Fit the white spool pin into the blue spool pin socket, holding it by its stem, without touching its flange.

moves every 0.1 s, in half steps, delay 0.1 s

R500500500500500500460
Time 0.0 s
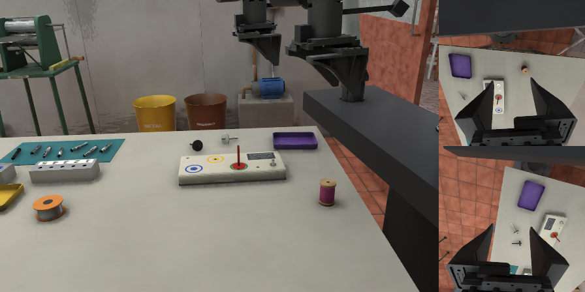C523 R533546488500600499514499401075 L557546419499600500514500401075

R490510496496494507460
R477524493491484516464
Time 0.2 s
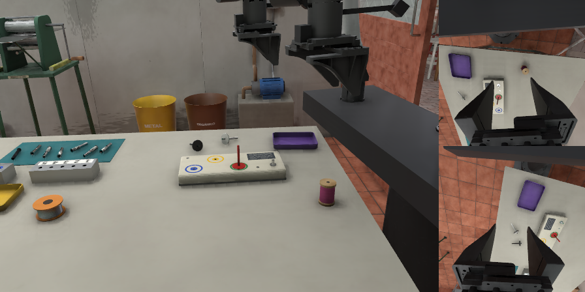C523 R533546488500600499514499401053 L557546419499600500513500401075

R467536490488476524500
R464538487486472528500
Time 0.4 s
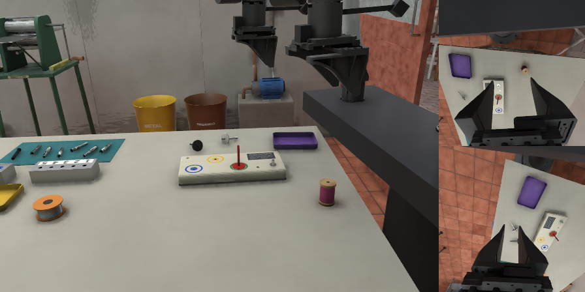C523 R530549488494600496520497402028 L557546419499600500514500401075

R462538486485474529500
R462540486485472529500
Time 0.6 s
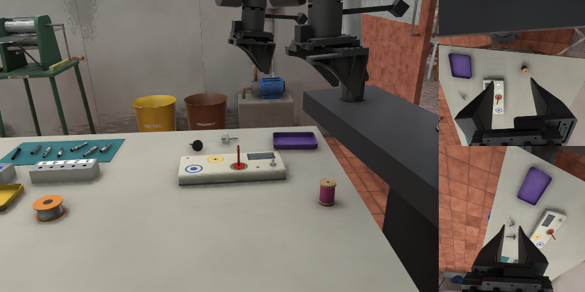C523 R526553487485599491529495404028 L557546419499600500514500401075

R461544487484472528500
R461546493484472528500
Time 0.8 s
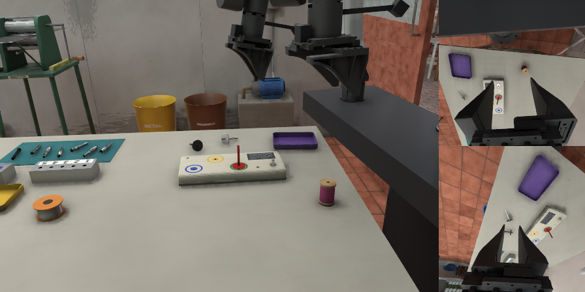C523 R522558485475595483540494409028 L557546419499600500514500401075

R463552494484474528500
R463560491485474529500
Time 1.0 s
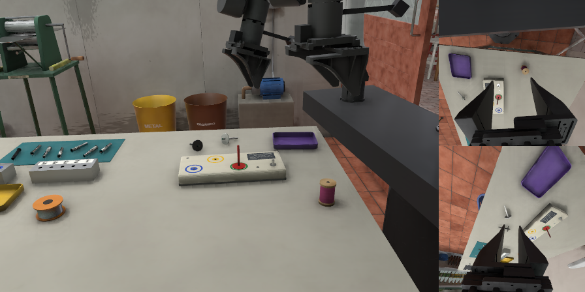C523 R518563485469592476548493413028 L557546419499600500514500401075

R461570490485474529500
R463578494484474528500
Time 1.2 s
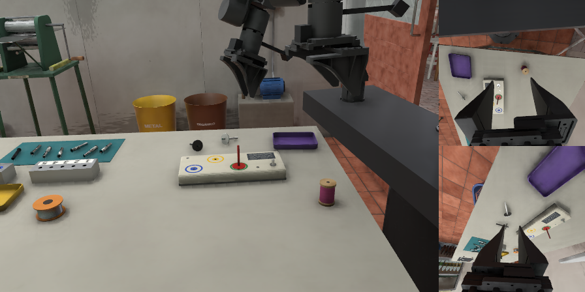C523 R515568484464588470554494416028 L557546419499600500514500401075

R466578497485474527500
R473574495489476522500
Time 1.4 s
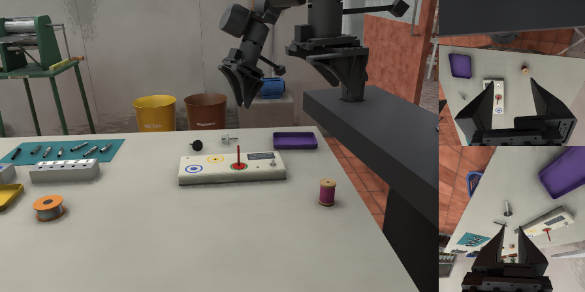C523 R511575483458583462562495421028 L557546419499600500514500401075

R480560493490482518500
R484546494492486512500
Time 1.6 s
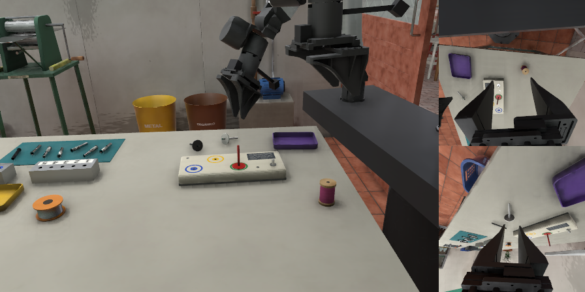C523 R509581483455578457568498426028 L557546419499600500514500401075

R491530498495492509500
R496518499
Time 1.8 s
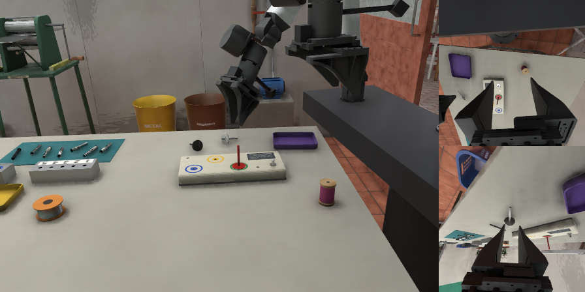C523 R507585482454575453571499429028 L557546419499600500514500401075

R500510500499498502500
hold
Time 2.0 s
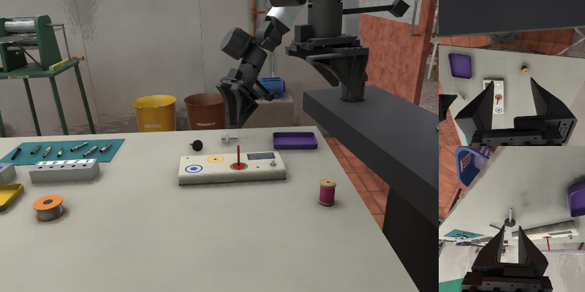C523 R507586482453574452571500430028 L557546419499600500514500401075

hold
R500506500
R493514499503498500500
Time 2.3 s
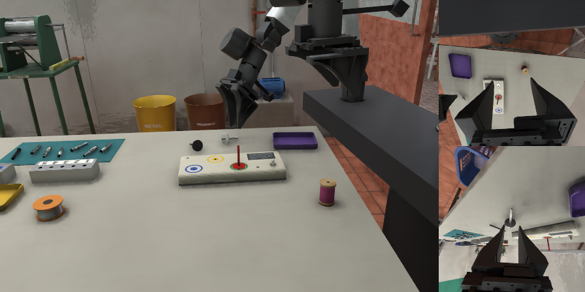C523 R507586482453574452571500430028 L557546419499600500514500401075

R484524494504498501500
R477528493
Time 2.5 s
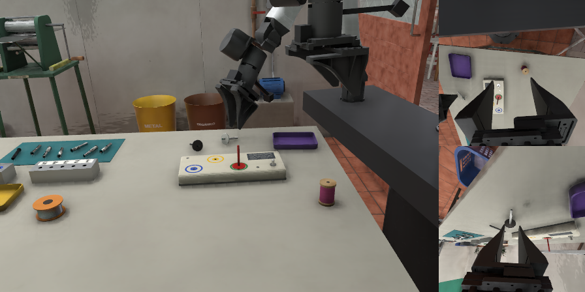C523 R507587482454575452572500430028 L557546419499600500514500401075

R477524490503500503500
R482520490
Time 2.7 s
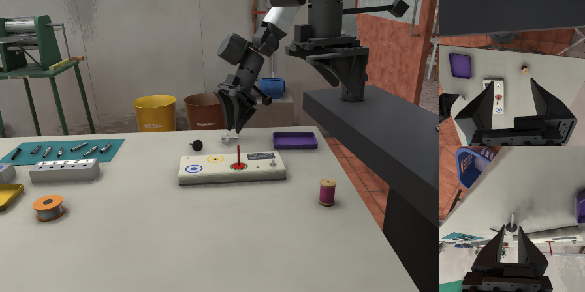C523 R504590481454575453571501430028 L557546419499600500514500401075

R487516491
R491514492
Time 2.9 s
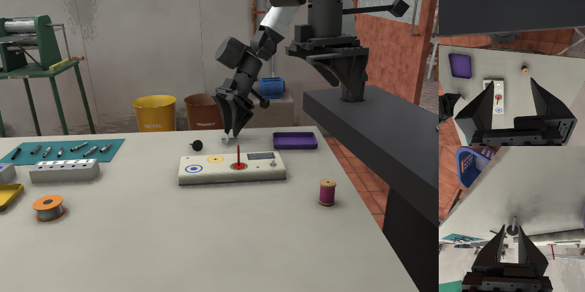C523 R503592481453575454572502430028 L557546419499600500514500401075

R494512495
R495508496502500501500
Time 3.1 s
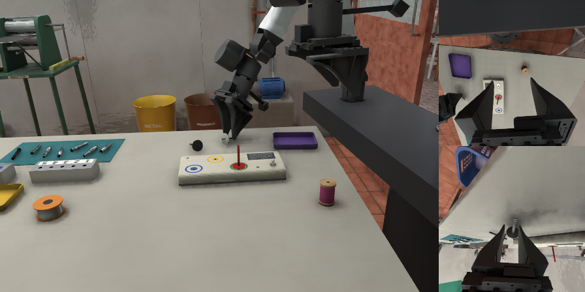C523 R503593480453575454572502430028 L557546419499600500514500401075

hold
hold
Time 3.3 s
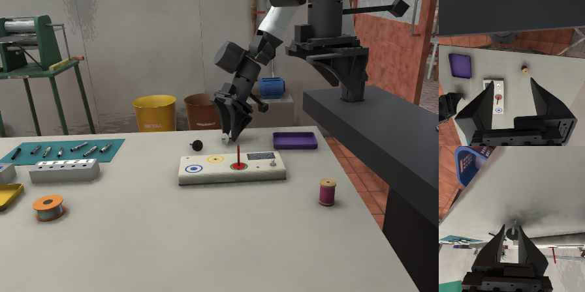C523 R503594480453576454572502430028 L557546419499600500514500401075

hold
R496500499499500502472
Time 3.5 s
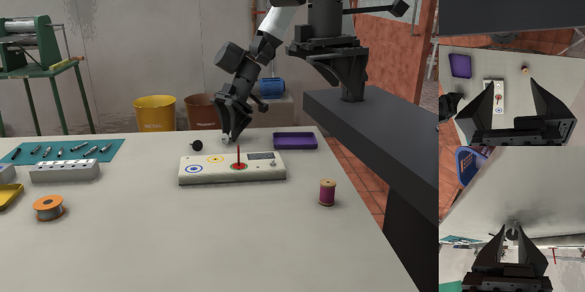C523 R503594480453576454572502430028 L557546419499600500514500401075

hold
hold
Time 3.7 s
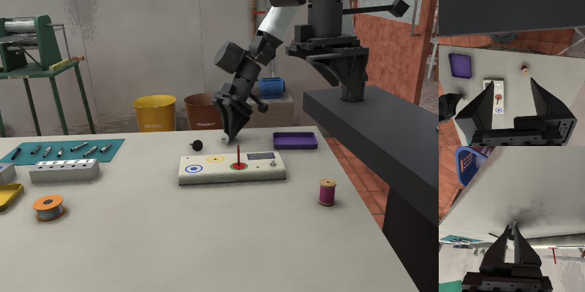C523 R502594480453575454572502430005 L557546419499600500514500401075

hold
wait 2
R500480500 L489502506500502513460
